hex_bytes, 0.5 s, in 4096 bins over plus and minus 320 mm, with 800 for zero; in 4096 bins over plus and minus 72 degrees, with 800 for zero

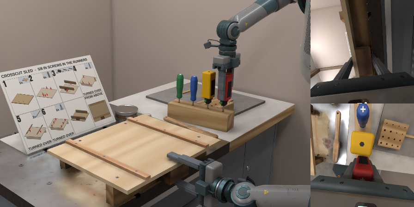R 281 486 1526, 1 100 -1, 66 0 75, 42. L 56 581 1103, -73 0 68, 0 100 0, 70. Base. Camera 624, 0 32 95, 100 -1 0

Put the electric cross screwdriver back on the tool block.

7FF7FF8108008008007C88078067F280A7F27FD74B800800800
